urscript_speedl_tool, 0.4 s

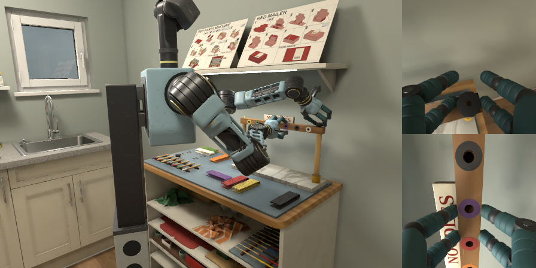R 374 221 1235, 70 -1 71, 1 100 1, 21, tips 19 -18 131, 19 19 131, -19 19 131, -19 -18 130. L 510 178 1120, 68 65 35, 46 -1 -89, 25, tips 19 21 130, 19 -20 130, -19 -22 131, -19 22 131. Base. Camera 1368, 0 20 98, 100 2 0

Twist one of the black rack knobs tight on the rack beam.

speedl(in_tool([-0.001, 0.000, 0.000, 0.00, 0.00, 0.00]), a=5) # right
rq_move(241) # right
set_thumb([0.000, 0.000, 0.000]) # right
set_index([0.000, 0.000, 0.000]) # right
set_middle([0.000, 0.000, 0.000]) # right
set_ring([0.000, 0.000, 0.000]) # right
speedl(in_tool([0.002, 0.000, 0.000, -0.18, -0.01, 0.16]), a=5) # left
rq_move(255) # left
set_thumb([0.000, -0.065, -0.030]) # left
set_index([0.000, 0.084, -0.046]) # left
set_middle([0.000, 0.093, -0.059]) # left
set_ring([0.000, -0.094, -0.060]) # left
set_base([0.000, 0.000, 0.000])
